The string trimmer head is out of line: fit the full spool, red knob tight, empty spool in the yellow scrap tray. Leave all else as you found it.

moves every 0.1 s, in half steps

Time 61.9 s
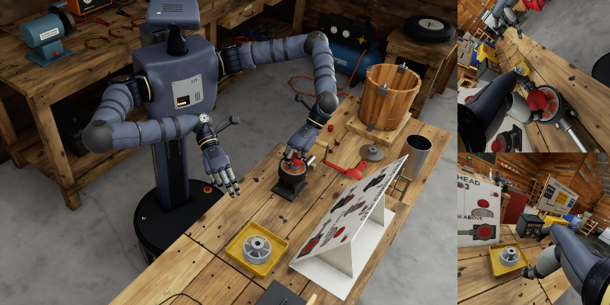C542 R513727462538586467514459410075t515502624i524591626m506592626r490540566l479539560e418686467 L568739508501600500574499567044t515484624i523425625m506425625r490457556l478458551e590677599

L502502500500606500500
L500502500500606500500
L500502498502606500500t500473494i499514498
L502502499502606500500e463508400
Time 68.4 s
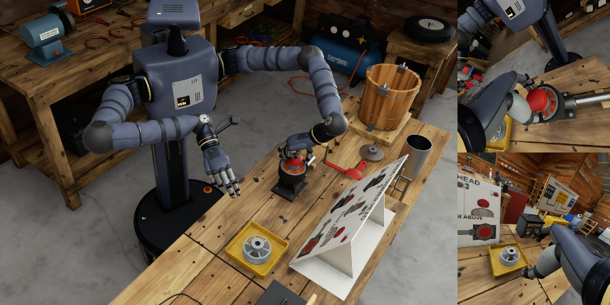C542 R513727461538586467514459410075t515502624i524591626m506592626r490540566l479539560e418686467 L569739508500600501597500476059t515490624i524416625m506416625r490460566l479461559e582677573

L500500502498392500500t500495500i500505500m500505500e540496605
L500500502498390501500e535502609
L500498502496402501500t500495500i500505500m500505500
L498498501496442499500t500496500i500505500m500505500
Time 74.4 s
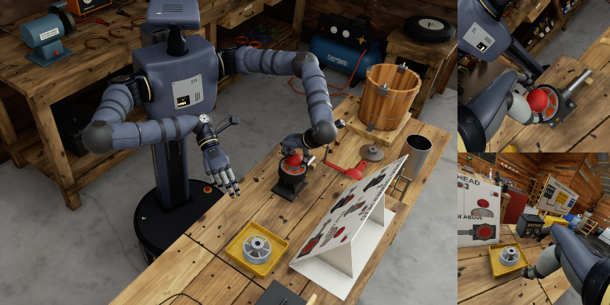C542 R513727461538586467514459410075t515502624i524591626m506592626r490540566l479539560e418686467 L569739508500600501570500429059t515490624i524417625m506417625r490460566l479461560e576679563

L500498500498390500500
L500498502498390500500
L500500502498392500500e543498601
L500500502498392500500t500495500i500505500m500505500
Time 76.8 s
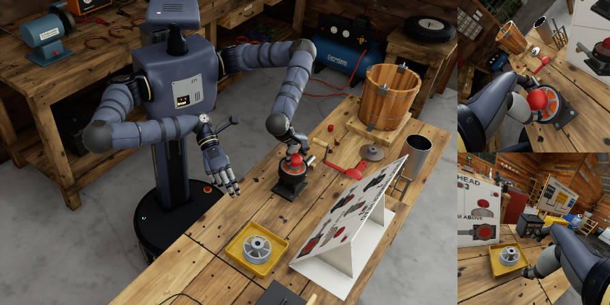C542 R513727461538586467514459410075t515502624i524591626m506592626r490540566l479539560e418686467 L569739509500600500418500442045t514484624i524424625m506424625r490458556l478458551e572667565

L502500499500610500500t503484498i499507499
L502500499500610500500
L500500498498608500500
L500500498498608501500
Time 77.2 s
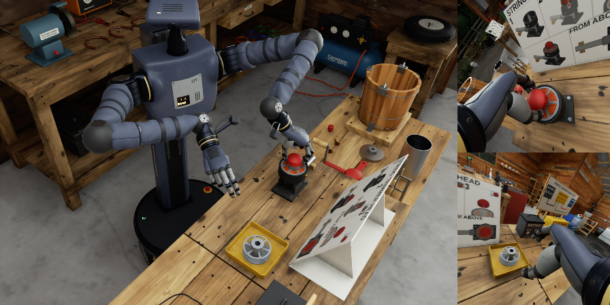C542 R513727462538586467515459410075t515502624i524591626m506592626r490540566l479539560e418686467 L569739509500600500402500522045t515484624i523424625m506424625r490457556l478458551e581666581

L500500498500608500500t502485498
L500500498500606500500
L499500498500600500500
L498500500498594500500t501490499i500504499m500504499e516530568
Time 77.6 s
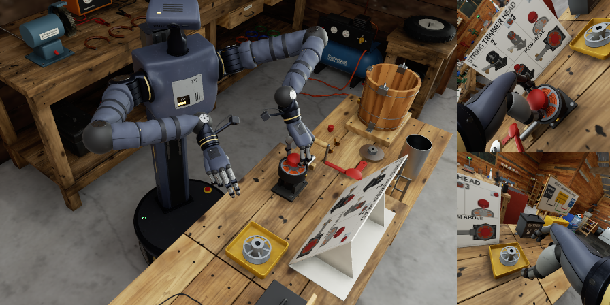C542 R513727462538586467515459410075t515502624i524591626m506592626r490540566l479539560e418686467 L569739508500600501448499585045t515484624i523424625m506425625r490457556l478458551e589673601

L498500500498584500500t500498500i500501500m500501500
L498500500500576500500t500501500i500499500m500499500
L500500500500564500500t500502500i500498500m500498500
L500500500498536501500t500503500i500497500m500497500
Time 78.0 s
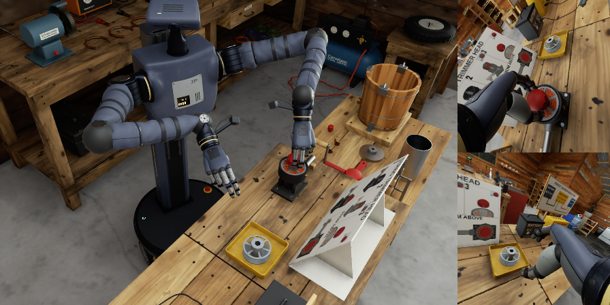C542 R513727461538586467514459410075t515502624i524591626m506592626r490540566l479539560e418686467 L569739508500600501497499600048t515486625i524422625m505423625r490457556l478458551e591679609

L500500500498512500500t500505500i500495500m500494500r500501501l500500501
Li500495500m501494500r500502503l500501504
L500500500500500500500t500502500i500497500r500503504l500501503
Lr500501506l501502505
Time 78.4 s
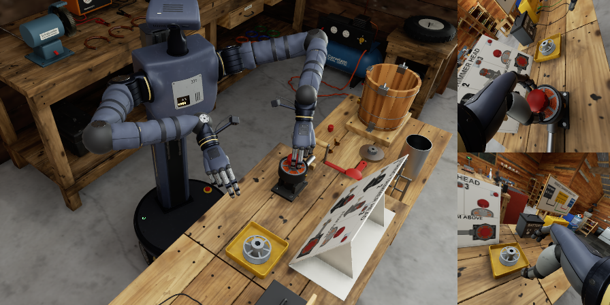C542 R513727461538586467514459410075t515502624i524591626m506592626r490540566l479539560e418686467 L569739508500600500508500600059t515490625i524417625m506416625r490459559l478459554e591680609

L500500500500490500500r500501504l500500503
L500500502502464500500l500500503e498492493
L498500501502438500500r500500502e501506486
L498500500500424500500r500500502e504514474
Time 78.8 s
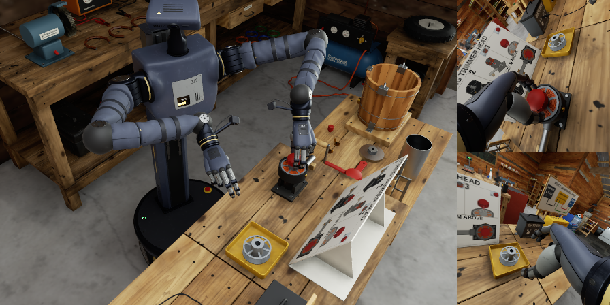C542 R513727461538586467514459410075t515502624i524591626m506592626r490540566l479539560e418686467 L569740509500600501489499599059t515490625i524416625m506416625r490460563l478460557e591680608

L500500498500414500500r500500502l501500501
L500498498500404498500r500500502
L499500498500396498500
L499500498500392498500l500501501
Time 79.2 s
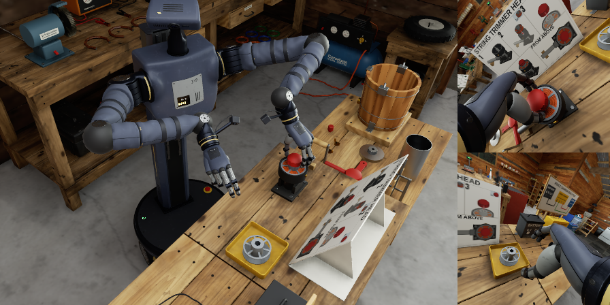C542 R513727461538586467514459410075t515502624i524591626m506592626r490540566l479539560e418686467 L569739508500600500429500570059t515490625i524416625m506416625r490460565l479460558e589677594

L500500500502390500500e463476398
L500500500502390500500
L498500501502390499500e454482410
L498502501502390499500e444470418
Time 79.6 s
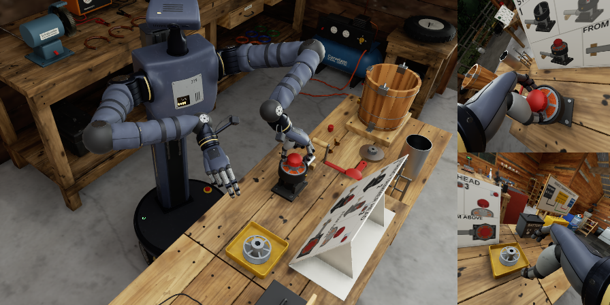C542 R513727461538586467514459410075t515502624i524591626m506592626r490540566l479539560e418686467 L569740508500600499401499484059t515490625i524416625m506416625r490460566l478461559e580673574

L500500500502390500500e447476431
L498498500502390500500e457492442
L500498500502392500500
L500500500500392500500
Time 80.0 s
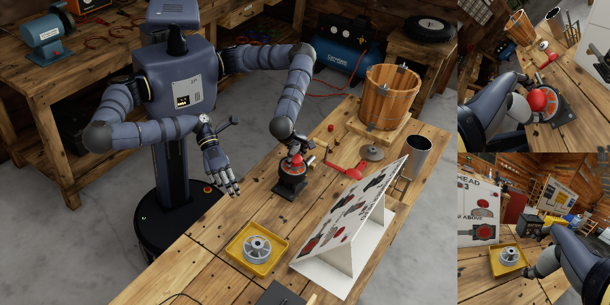C542 R513727461538586467514459410075t515502624i524591626m506592626r490540566l479539560e418686467 L569739508500600500446500416059t515490625i524416625m506416625r490460566l478461559e571671561

L501502502500392500500
L501500502500392500500e503524488
L500500500500392502500
L500500500500392502500
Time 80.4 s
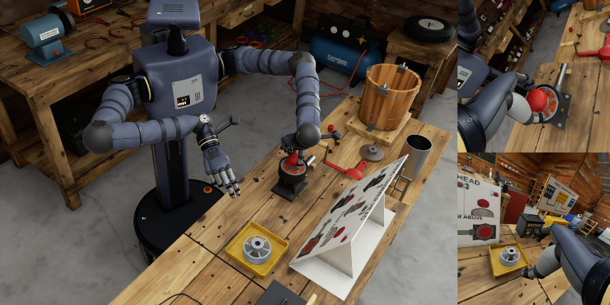C542 R513727461538586467514459410075t515502624i524591626m506592626r490540566l479539560e418686467 L569739508500600500526500403059t515490625i524416625m506416625r490460566l478461559e572677558

L501500502500392500500
L501500502498392500500e537498552
L500500502498390500500
L500498502498390500500
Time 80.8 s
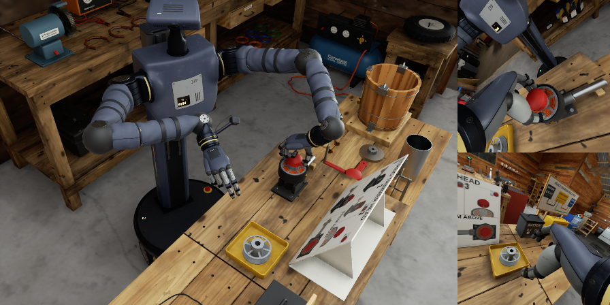C542 R513727461538586467514459410075t515502624i524591626m506592626r490540566l479539560e418686467 L569740508500600500583500445059t515490625i524416625m506416625r490460566l478461559e579678569

L500498502498392501500
L500498502498392501500t500496500i500504500m500504500e539494602
L500500502498390500500t500495500i500505500m500505500
L500500502498398500500i500505500m500505500e523498598
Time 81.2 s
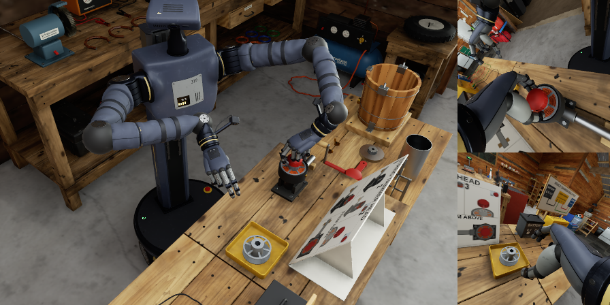C542 R513727461538586467514459410075t515502624i524591626m506592626r490540566l479539560e418686467 L569740508500600501597499525055t515489625i524419625m506418625r490460566l478461559e587675589

L498498501498438501500t500496500i500505500m500505500
L498498500496486501500t500496500i500499500m500505500
L500500498498544500500t500496500i500499500m500500499
L500500498500588498500t500495499i500504499m500502499
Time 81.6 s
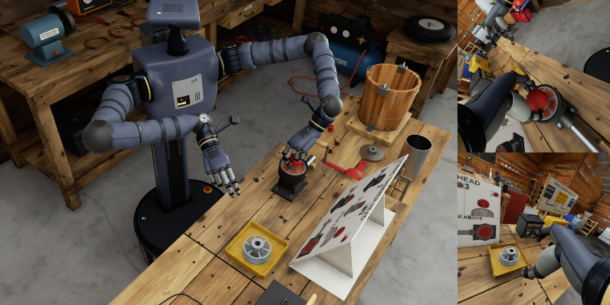C542 R513727462538586467514459410075t515502624i524591626m506592626r490540566l479539560e418686467 L569739508500600500588500547048t516484625i524420625m506422626r490460566l478461559e589677594

L498500500500606500500t500486498i499510499m500508498r500500497l501500498
L498500500500610500500t501478495i499514498m500513497
L500500500500612500500t501476494m500513496r500500497l501500497e458504401
L500500502500610498500i499514498m500514497r500500497
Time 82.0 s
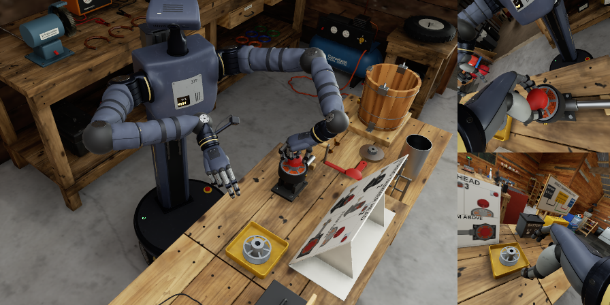C542 R513727461538586467514459410075t515502624i524591626m506592626r490540566l479539560e418686467 L569740508499600499595500468044t516482624i524423625m506423625r490460563l479461557e583681573

L500500502500610498500t500478495i498513498m500513497r500500497l501500498
L500500502502610499500t500480496i498512498m500512497r500500497l500500498
L500498500502610499500t501482497i499510499m500510498r500500497l500500498e461486456
L500500500500610498500t501484497i499508499m500508498l500500498e466470469
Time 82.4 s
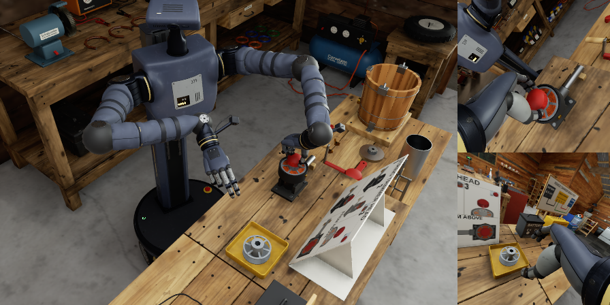C542 R513727461538586467514459410075t515502624i524591626m506592626r490540566l479539560e418686467 L569740508500600500539500408044t515483624i524423625m506424625r490460560l479461554e574680560

L500500500500608500500t501486498i499507499r500499498l500499498e469452484
L502500500500608500500t501488498m501507498r500499498
L502500500500608500500i499507499l500499499e492462515
L502500500500608500500r499499499l500499499
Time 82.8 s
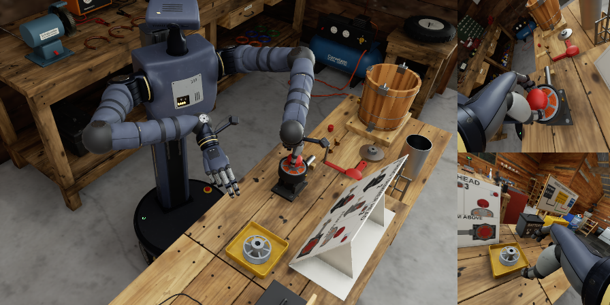C542 R513727461538586467514459410075t515502624i524591626m506592626r490540566l479539560e418686467 L569740508500600500458499409045t515483624i524423625m506424625r490459557l479460552e570671560

L502500499500610500500t501486498l500499499
L502498499500610500500t501485498m500507499r500499499l500499499
L502500500500608498500i499507499r500498499
L500500498500608498500
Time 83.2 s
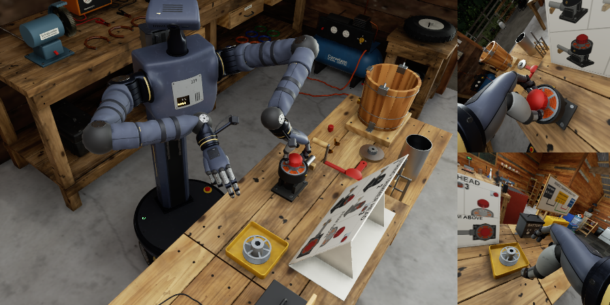C542 R513727461538586467514459410075t515502624i524591626m506592626r490540566l479539560e418686467 L569740508500600500404500470045t515484624i524424625m506424625r490458556l478458551e575666570

L500500498500608500500
L502500500500608502500
L502500500500608500500
L500500500500608500500
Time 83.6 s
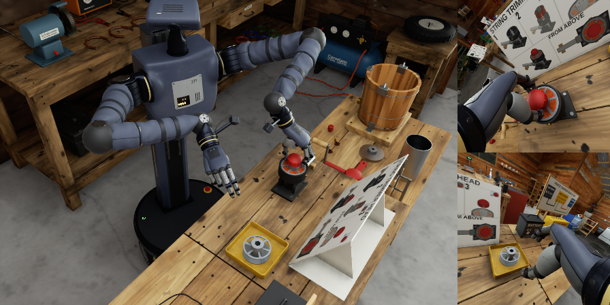C542 R513727461538586467515459410075t515502624i524591626m506592626r490540566l479539560e418686467 L569740508500600501414500551045t515484624i524424625m506424625r490457556l478458551e585669589

L500500500500604500500t501486498i499506499e531532592
L500500500498598500500t501488498i499505499m500506498
L500500500498588501500t500494500i500502500m500502500
L500500500500578502500t499500500i501500500m500499500
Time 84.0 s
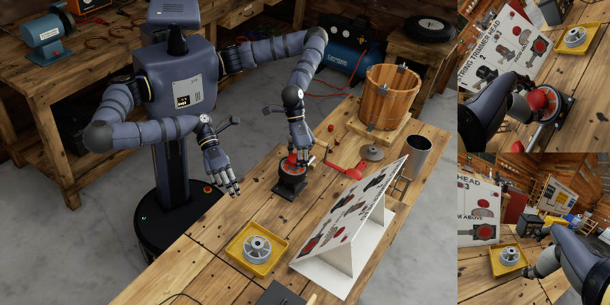C542 R513727461538586467515459410075t515502624i524591626m506592626r490540566l479539560e418686467 L569740508500600500471500596046t515484624i523423625m506424625r490457556l478458551e590676606

L500500500500572500500t500502500i500499500m500498500
L500500498498550500500t500503500i500497500m500497500e504514509
L500500498498522500500t500504500i499496500m500496500
Lt499505500i500495500m500494500r500501502l500501501
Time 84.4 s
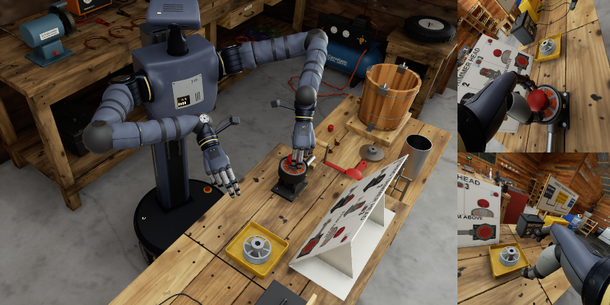C542 R513727461538586467514459410075t515502624i524591626m506592626r490540566l479539560e418686467 L569740508501600499508501600053t516488625i524420625m506420626r490457556l478458551e591679609

Lr500502506l500501503
Lt500501500m501498500r500501505l500501503
L501500502502478500500i500499500l501502505
L500500502502448500500r500500502l501501503e500504490
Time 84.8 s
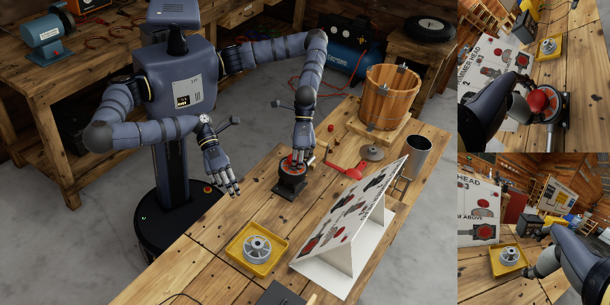C542 R513727461538586467514459410075t515502624i524591626m506592626r490540566l479539560e418686467 L569740508500600500501500600059t515491624i524417625m506416626r490459561l478460555e591679609

L498500501500430500500r500500502l500500503e505522481
L498500500500416500500r500500502l500500502e503518462
L500500498500406500500r500500502
L500500498500400500500r500500502l501500501
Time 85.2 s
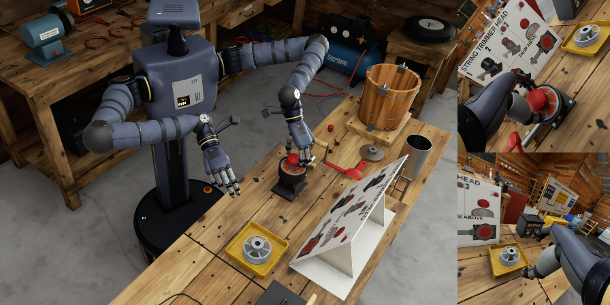C542 R513727462538586467514459410075t515502624i524591626m506592626r490540566l479539560e418686467 L569740509499600500443500582059t515490625i524416625m507416626r490459564l478461558e591681601

L499500498500396498500l501500501
L498500500502394499500r500501501e464464396
L498500500502392500500r500501501l500500501
L500498500502392499500e457482407
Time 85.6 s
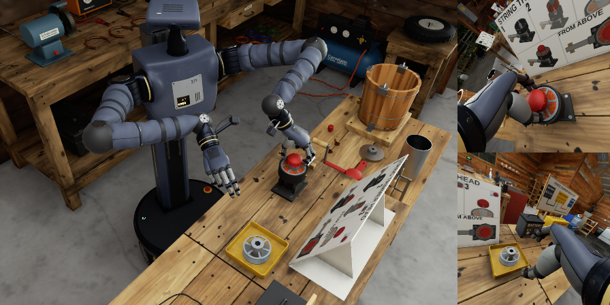C542 R513727461538586467514459410075t515502624i524591626m506592626r490540566l479539560e418686467 L569740508499600499401499516059t515490625i524416625m507416626r490459566l479461559e585675581

L500500502502394499500e448468417
L500500502502394500500e442462426
L498498500502394500500e452480437
L498498500502394500500e466506446
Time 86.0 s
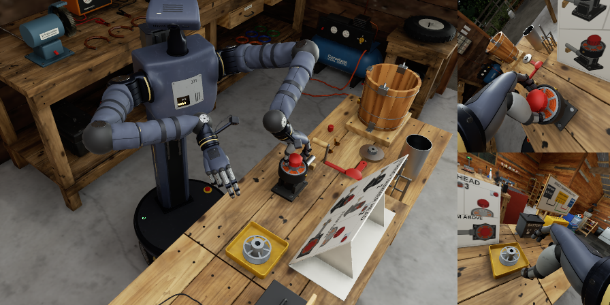C542 R513727461538586467514459410075t515502624i524591626m506592626r490540566l479539560e418686467 L569740508500600500420500440059t515490625i524416625m507416626r490460566l479461560e574670565

L500500500500394500500
L502502500500396500500
L502500500500396500500e497524481
L500500500500396500500
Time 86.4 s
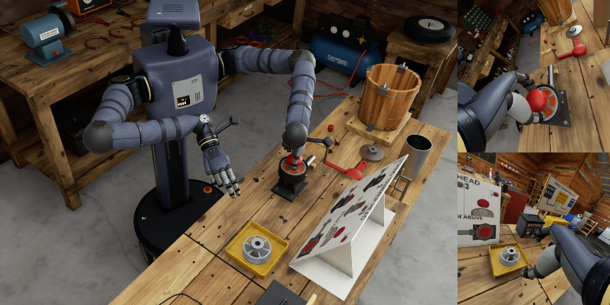C542 R513727461538586467514459410075t515502624i524591626m506592626r490540566l479539560e418686467 L569740508500600500479500402059t515490625i524416625m507416626r490460566l479461560e571675558

L500500502500396500500
L500500502500396500500
L502500500500394500500
L502500500498394500500e535500550
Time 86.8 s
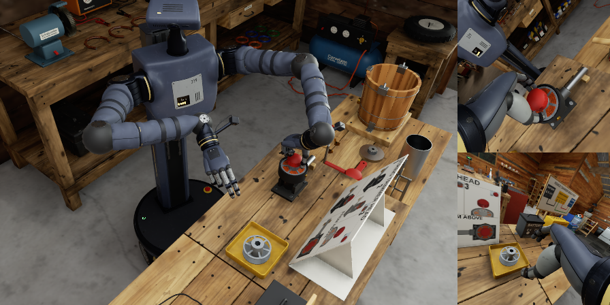C542 R513727461538586467514459410075t515502624i524591626m506592626r490540566l479539560e418686467 L569740508500600500555500417059t515490625i524416625m507416626r490460566l479461560e575679562

L501500502498396501500
L500498502498396501500
L500498502498394500500
L501500502498394500500
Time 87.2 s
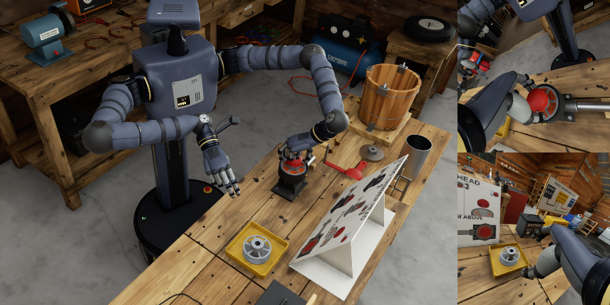C542 R513727461538586467514459410075t515502624i524591626m506592626r490540566l479539560e418686467 L569740508500600500598500483059t515490625i524416625m507416626r490460566l479461560e584677578

L500500502498394500500t500498500i500502500m500502500e531492602
L500500502498394500500t500495500i500505500m500505500e525498601
L498498501498396500500i500505500m500505500
L498498501496428501500t500496500i500505500m500505500
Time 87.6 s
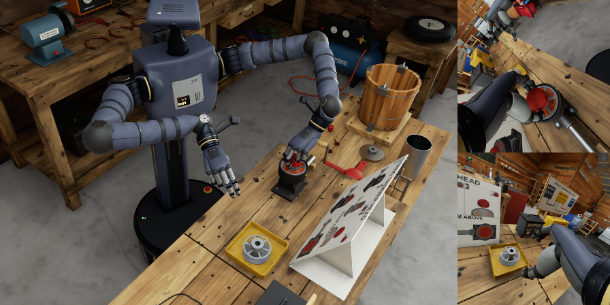C542 R513727461538586467515459410075t515502624i524591626m506592626r490540566l479539560e418686467 L569740508500600502574499567051t515487625i524420625m507420626r490460566l479461560e589674598

Lt500496500i500505500m500506500
L498500500499526498500t500496500i499500500m500506500
L500500500500574498500t500498500i500501500m500502499
L502500500500600500500t500485498i499507499m500507498r500500498l500500498
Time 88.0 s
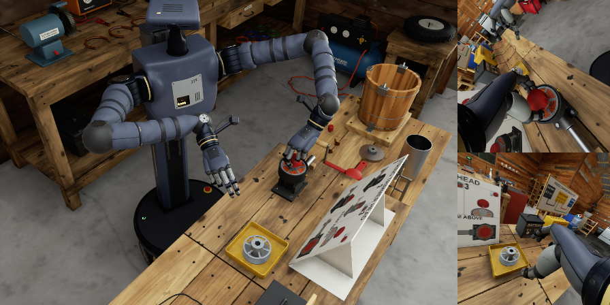C542 R513727461538586467514459410075t515502624i524591626m506592626r490540566l479539560e418686467 L569740508501600500577499564048t516485625i523422626m506423626r490460566l479461560e589676596

L500500500500606500500t501473494i499514498m500513496r500500497
L498500500500606500500t501469491i499518496m499517494r500500497l501500497
L498500500500606500500r500500497
L500500500500608500500t502468491i498519496m500519494r500500497l501499498e457498407
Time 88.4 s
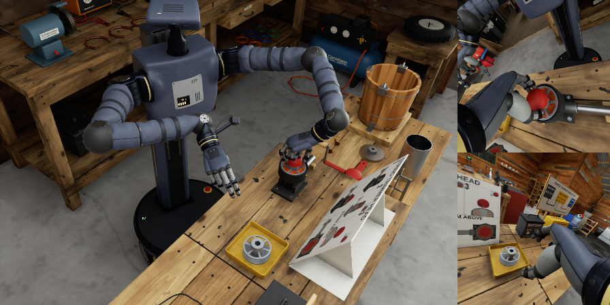C542 R513727461538586467514459410075t515502624i524591626m506592626r490540566l479539560e418686467 L569740508500600499599500489044t516482624i524423625m506423625r490460563l479461557e585682576

L500498500500608498500r500500497l501499498
L500498500500606498500t502468491r500500497l500500498
L500498500502606499500l500500498
L502498500500606498500r500499497l500500498e465482458
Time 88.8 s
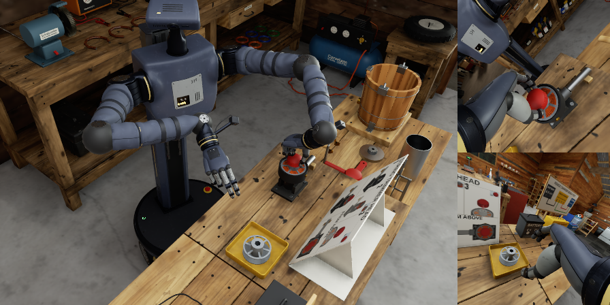C542 R513727461538586467514459410075t515502624i524591626m506592626r490540566l479539560e418686467 L569740508499600499552500415044t515482624i524424625m506424625r490460559l479460554e576681561

L502498500500606498500e467464475
L502498500500606498500l500499498e470452489
L502498500500606498500
L502498500500606498500r499499499
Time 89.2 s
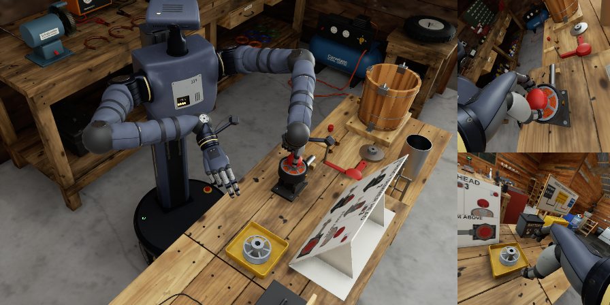C542 R513727461538586467514459410075t515502624i524591626m506592626r490540566l479539560e418686467 L569740508499600500484499401043t515482624i524424625m506424625r490459557l479459552e570673559

L502498500500606498500e504466526
L502498500500606498500
L502498500500604500500
L502500499500604500500
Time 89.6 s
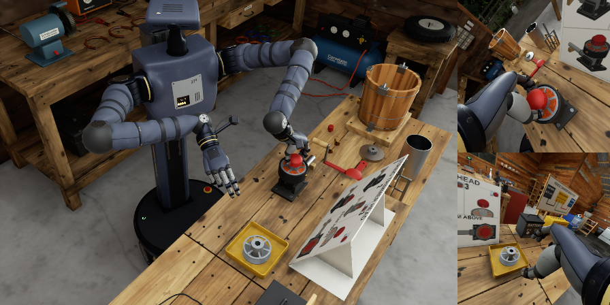C542 R513727461538586467514459410075t515502624i524591626m506592626r490540566l479539560e418686467 L569740508500600500417500444043t514483624i524424625m506424625r490458556l478459551e574667567

L502500499500606498500
L500498498500606498500t505466490m500517495r500499499l500499500
L500498498500604500500
L502498500500604500500
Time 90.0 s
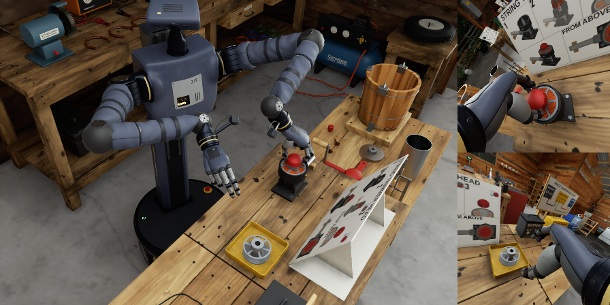C542 R513727461538586467515459410075t515502624i524591626m506592626r490540566l479539560e418686467 L569740508500600501402500521043t514483624i524425625m506424625r490458556l478458551e582667584

L500500500498604500500
L500500498498602500500
L500500498500596500500e522530578
L498500500500590500500
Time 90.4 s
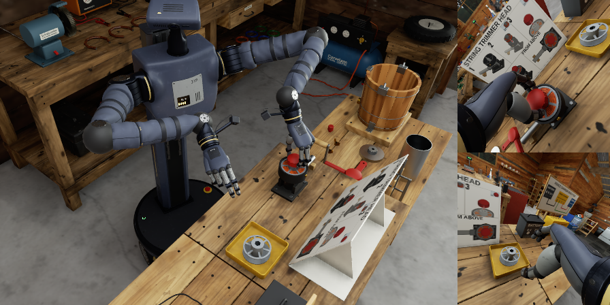C542 R513727462538586467515459410075t515502624i524591626m506592626r490540566l479539560e418686467 L569740509500600501445499584043t517483625i524424625m506425625r490457556l478458551e589674602

L498498500498582500500
L498498500498576500500t499466490m500516495
L496498499498558500500
L496498499498528500500t494466490m501514495
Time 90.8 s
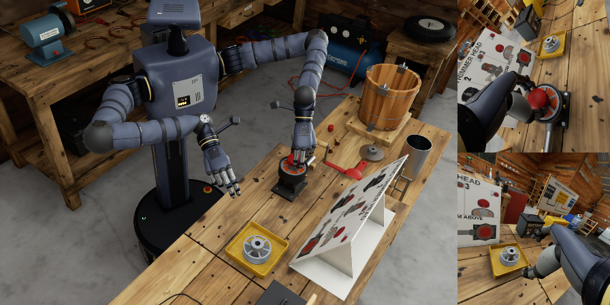C542 R513727461538587467515459410075t515502624i524591626m506592626r490540566l479539560e418686467 L569740508500600501504499600043t523483624i523424625m505426625r490457556l478458551e591679609

Lt491466490
L494498501
Lt489466490
Lt495483497i500509499m501507498
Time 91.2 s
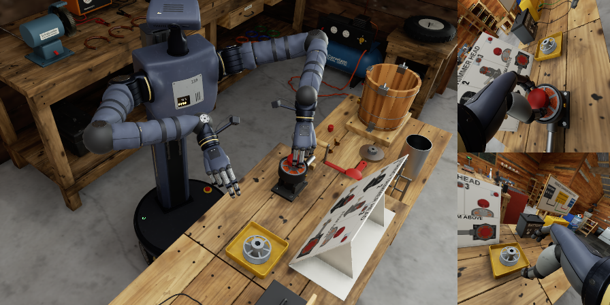C542 R513727461538586467515459410075t515502624i524591626m506592626r490540566l479539560e418686467 L569740508500600500506500600043t523483624i523424625m505426625r490457556l478458551e591680609

Lt501500500i500501500m500501500
Lt501501500i500499500m500499500
Lt500502500i500497500m500497500
L498500501500502500500t500502500i500496500m500496500
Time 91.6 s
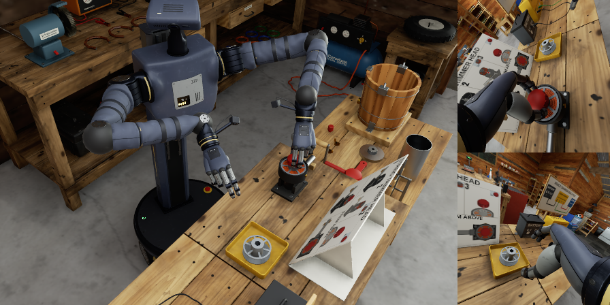C542 R513727461538586467514459410075t515502624i524591626m506592626r490540566l479539560e418686467 L569740508500600500507500600047t523486625i523423626m505425625r490457556l478458551e591680609

Lt498507500i500492500m500492500r500501502l500501501
Lt495506500i500495500m501493500r500503503l501502505
Lt494503500r500502506l500501503
Lt495500500i501500500r500501504l501502503
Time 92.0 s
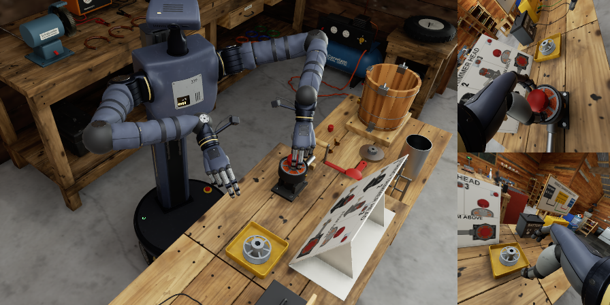C542 R513727461538586467514459410075t515502624i524591626m506592626r490540566l479539560e418686467 L569740508500600500508500600061t519492625i523416626m506416625r490460559l478460555e591680609

Lt497499500l501502503
L500486502500496500500t498508500i500491500m501491500r500500502
L500460502500490500500t499512500i500487500m501487500r500500502e493478502
L497430505490482498500r500500502l500500502e490470522
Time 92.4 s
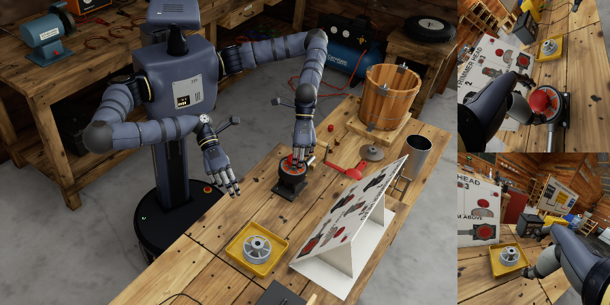C542 R513727461538586467514459410075t515502624i524591626m506592626r490540566l479539560e418686467 L569736508500600500504500600076t516498625i524407626m506408626r490460563l479462557e591678610

L491410512473470493500r500500502
L489406520458464488500r500500502
L488416526449462481500r500500502
L486434523451464480500
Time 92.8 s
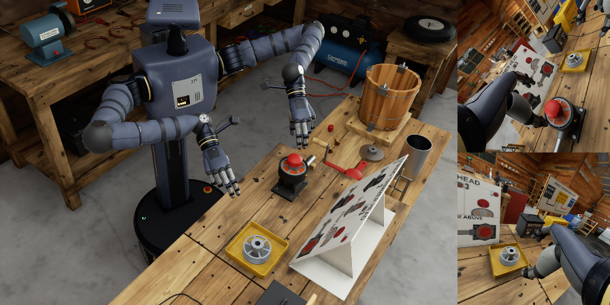C542 R513727462538586467514459410075t515502624i524591626m506592626r490540566l479539560e418686467 L567717511512595472481530594085t515503625i524403626m507403625r490460565l478462559e589676622

L488450516461472484500
L492470506476484490500
L496488501491494496500
hold
